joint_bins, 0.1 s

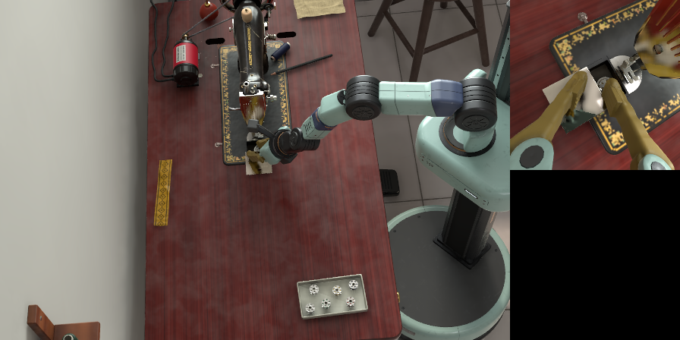R joints 51 79 73 72 -20 138, 294 -405 21, 9 -62 -78, -99 -10 -4, 22. Torso joints 747. Camera 975 427 1773, -31 -39 -86, -69 72 -7

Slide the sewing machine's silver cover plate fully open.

124 128 129 131 126 129 55 128
